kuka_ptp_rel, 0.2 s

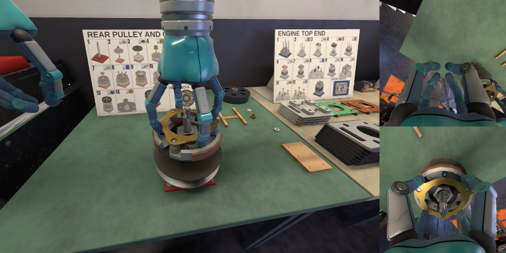R joints 100 32 -95 111 -85 67 84, 350 -42 139, 0 0 -100, -98 -21 0, 93, tips 0 -52 123, 52 0 123, 0 55 123, -53 0 123. L joints 126 51 -127 122 -66 46 63, 371 181 188, -1 -1 -100, 99 -13 0, 18, tips 0 15 123, 15 0 123, 0 -16 124, -15 0 123. Torso joints 466. Base. Head -9 38. Camera 162 -14 272, 78 -13 -62, -16 -99 0

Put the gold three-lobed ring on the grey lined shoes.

R: PTP_REL {A1 -0.07, A2 -0.17, A3 -0.04, A4 -0.20, A5 -0.06, A6 -0.03, A7 -0.02}
R: GRIP(78.0)
R: SET_index({index_x -0.9, index_y 0.0, index_z 0.0})
L: GRIP(17.9)
